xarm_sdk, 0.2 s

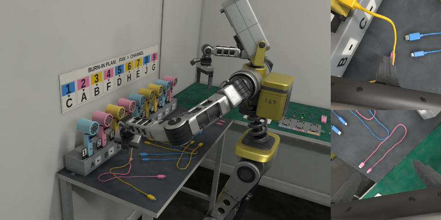R 405 -358 226, 0 0 -100, 83 -55 0, 110. L 479 330 58, 25 -36 -90, -94 -31 -14, 0. Base. Camera -254 1376 808, 43 -82 -39, -87 -49 6
right.set_servo_cartesian([404.7, -357.6, 226.2, -179.8, -0.1, 56.6])
right.set_gripper_position(850)
left.set_servo_cartesian([478.9, 329.7, 57.9, -171.3, -24.5, -75.5])
left.set_gripper_position(0)
base.move(0.0, 0.0, 0.0)

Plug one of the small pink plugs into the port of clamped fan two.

right.set_servo_cartesian([404.9, -357.7, 226.1, -179.8, -0.1, 56.6])
left.set_servo_cartesian([480.5, 327.3, 44.6, -170.2, -22.8, -74.7])
left.set_gripper_position(3)
base.move(0.2, 0.0, 0.0)
